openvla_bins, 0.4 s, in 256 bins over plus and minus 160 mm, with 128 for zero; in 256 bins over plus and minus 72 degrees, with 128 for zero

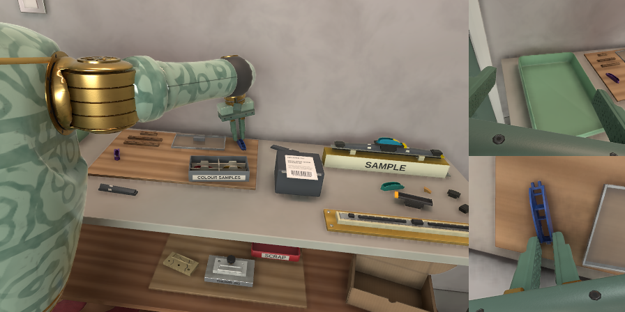R 14 -67 1128, 9 86 50, -95 23 -23, 15. L -798 -227 721, 40 -2 91, 87 32 -38, 110. Base. Camera 522, 4 -87 -49

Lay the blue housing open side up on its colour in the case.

128 124 125 128 128 127 25 128 128 128 128 128 128 255 128 128 128
